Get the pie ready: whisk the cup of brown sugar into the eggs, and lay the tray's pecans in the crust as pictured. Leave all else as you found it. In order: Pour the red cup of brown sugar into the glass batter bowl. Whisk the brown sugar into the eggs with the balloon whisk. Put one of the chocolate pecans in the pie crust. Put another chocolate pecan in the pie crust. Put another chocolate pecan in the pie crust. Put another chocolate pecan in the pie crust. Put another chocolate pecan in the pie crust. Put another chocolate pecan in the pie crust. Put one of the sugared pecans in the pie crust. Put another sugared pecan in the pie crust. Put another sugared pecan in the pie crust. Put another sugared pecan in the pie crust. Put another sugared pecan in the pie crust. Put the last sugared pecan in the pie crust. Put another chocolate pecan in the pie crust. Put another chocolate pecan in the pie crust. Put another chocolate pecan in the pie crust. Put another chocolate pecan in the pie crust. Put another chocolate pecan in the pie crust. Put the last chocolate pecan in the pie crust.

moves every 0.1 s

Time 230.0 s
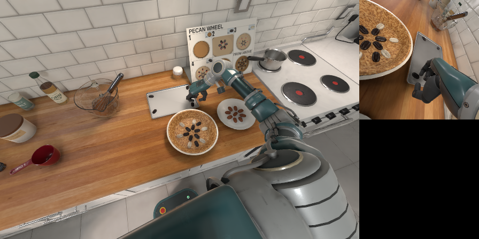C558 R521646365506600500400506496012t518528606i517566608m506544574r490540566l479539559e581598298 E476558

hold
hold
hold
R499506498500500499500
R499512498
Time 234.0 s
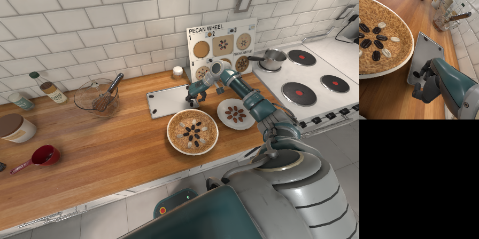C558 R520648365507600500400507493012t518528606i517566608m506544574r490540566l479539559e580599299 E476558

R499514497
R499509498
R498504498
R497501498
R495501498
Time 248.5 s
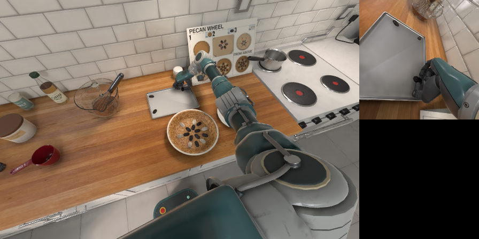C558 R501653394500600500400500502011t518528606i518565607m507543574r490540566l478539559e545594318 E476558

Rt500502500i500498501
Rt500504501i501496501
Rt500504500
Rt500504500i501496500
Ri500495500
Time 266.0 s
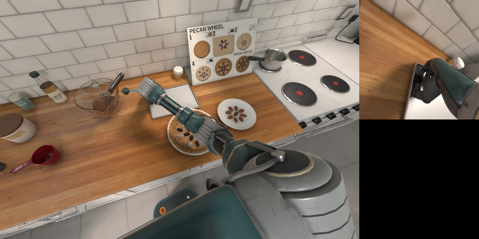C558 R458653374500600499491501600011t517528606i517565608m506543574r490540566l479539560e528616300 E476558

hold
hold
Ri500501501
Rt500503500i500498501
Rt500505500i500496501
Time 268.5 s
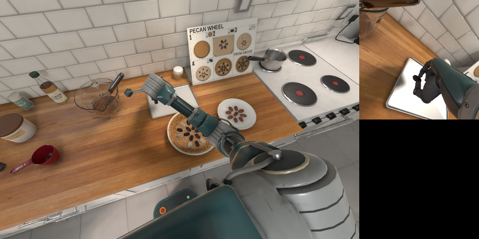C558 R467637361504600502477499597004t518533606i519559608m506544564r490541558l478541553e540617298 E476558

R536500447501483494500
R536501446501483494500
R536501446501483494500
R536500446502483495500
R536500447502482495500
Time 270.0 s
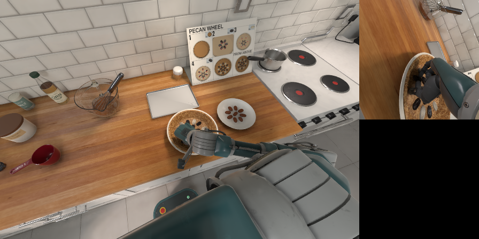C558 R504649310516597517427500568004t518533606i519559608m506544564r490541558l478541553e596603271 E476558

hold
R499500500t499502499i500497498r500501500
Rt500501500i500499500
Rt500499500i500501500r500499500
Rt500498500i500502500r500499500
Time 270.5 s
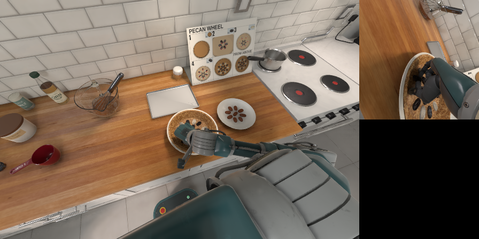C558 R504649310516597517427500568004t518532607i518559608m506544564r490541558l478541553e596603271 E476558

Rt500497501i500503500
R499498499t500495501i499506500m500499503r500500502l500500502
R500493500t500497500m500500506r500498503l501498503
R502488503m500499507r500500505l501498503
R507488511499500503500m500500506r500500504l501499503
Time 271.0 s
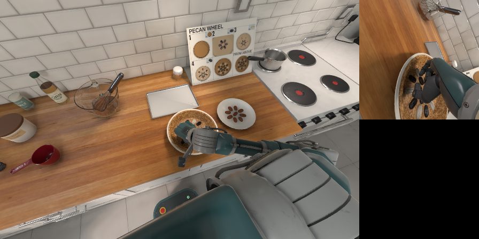C558 R505646312516597517427500568011t518528607i517566608m506543571r490540562l479539556e597602273 E476558

R512491520497500505500r500501503l500499502
R519495531495499508500m500500502r500500502l500500502
R523498538494499509500r500500502l500500502
R524499539494500510500m500500501r500500502
R521499535495500509500
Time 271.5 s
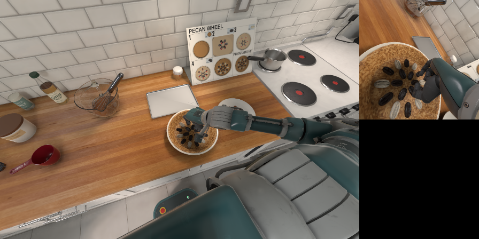C558 R515644328501600508426495568012t518528607i517566608m506543574r490540566l479539559e607580279 E476558

R517499528496500507500l500500501
R512499521497500505500
R506499511499500503500
R502499503
R500500499
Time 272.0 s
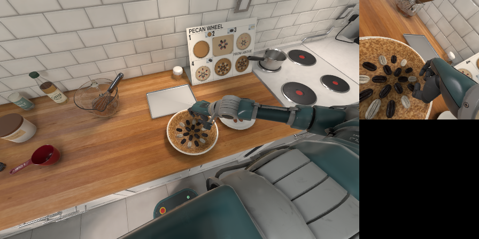C558 R519644336495600505426493567012t518528607i517566608m506543574r490540566l478539560e609570282 E476558

hold
R499501499
R499506499
R499512498
R499513498
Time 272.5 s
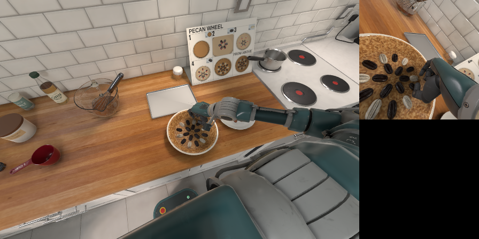C558 R519648336495600505426493567012t518528607i517566608m506543574r490540566l478539560e608573281 E476558

R499510498
R500505499
R502504499
R503502499
R504502498499501500500
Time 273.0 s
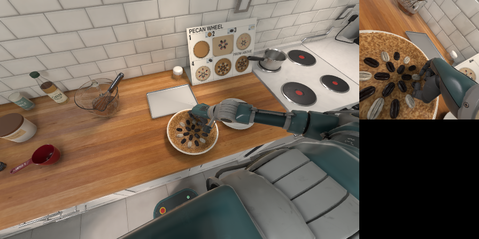C558 R520649336495600506426492567011t518528606i517566608m506543574r490540566l478539560e608574281 E476558

R504502498r500501501
R503501498
R502496498t499500500
R501490499
R500484499
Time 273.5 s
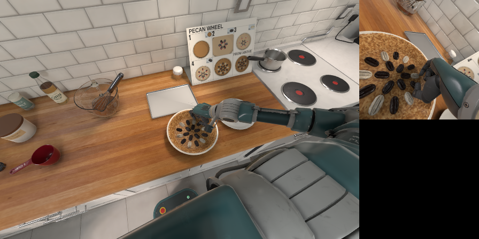C558 R520647335495600505427493568011t517529606i517566608m506543574r490541567l478539560e609571281 E476558

R499482499
R499487498r500499500
hold
hold
hold
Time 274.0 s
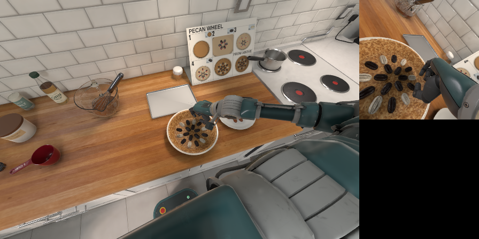C558 R521643335495600505427493568011t517529606i517566608m506543574r490540567l478539560e610565282 E476558

R499493499t500494500i499505500
R499485499t499489501i498511500
R501476499498500497500t498487505i498515505
R503471498496500495500t497485512i498517513
R505466499496500496500t499486515i500511515
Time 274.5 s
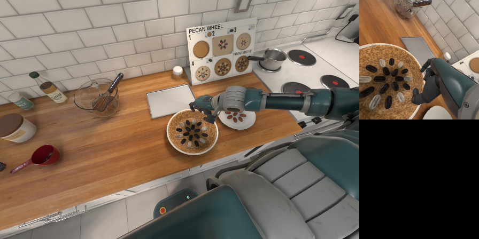C558 R521634335498600502427497568033t515514612i515582615m506543574r490540567l478539560e610555285 E476558

R507466499t501489512
R507470498i500503505
R506478498t502498502i500502502
R503488498
hold
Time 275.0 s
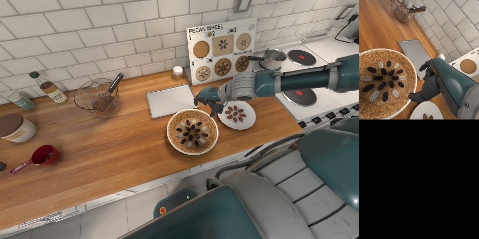C558 R525621335499600501427499568048t517504625i515590626m506543574r490540567l478539560e606529287 E476558

Rt498499500
hold
hold
hold
hold
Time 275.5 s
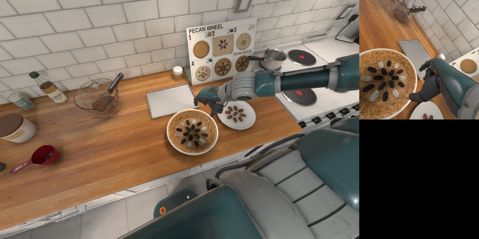C558 R525621335499600500427499568049t515503625i515590626m506543574r490540567l478539560e606529287 E476558

R498500498
hold
hold
hold
hold
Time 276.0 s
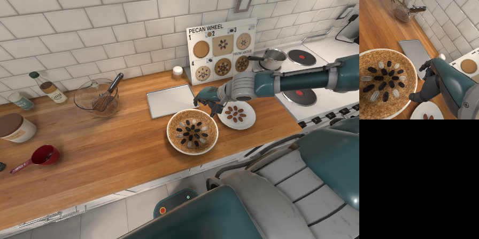C558 R524621335499600500427499568049t515503625i515590626m506543574r490540567l478539560e606530287 E476558

hold
hold
hold
hold
hold
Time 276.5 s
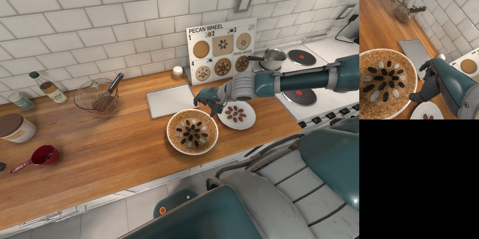C558 R524621335499600500427499568049t515503625i515590626m506543574r490540567l478539560e606530287 E476558

hold
hold
hold
hold
hold
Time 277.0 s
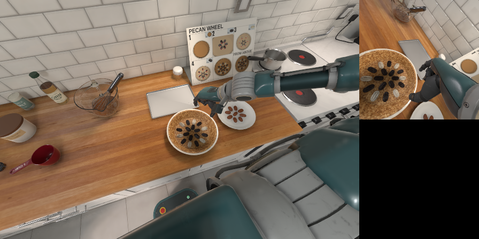C558 R524621335499600500427499568049t515503625i515590626m506543574r490540567l478539560e606530287 E476558

done
